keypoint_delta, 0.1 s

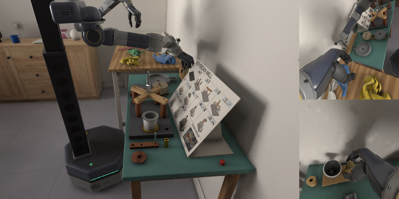R 275 464 1232, 16 96 22, 90 -5 -43, 36, tips 15 22 124, 24 72 125, 6 72 125, -10 40 66, -21 39 60. L -116 201 1425, 0 100 0, -78 0 62, 40, tips 15 -19 124, 24 -74 125, 7 -74 125, -10 -40 66, -21 -39 60. Base. Camera 1301, 0 51 86, 100 1 0

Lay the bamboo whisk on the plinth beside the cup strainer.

R500519500505499498497500502t500500500i500500500m500500500l500500499 L500500500496500503503500497t500500500r500500500l500500500 B500500500
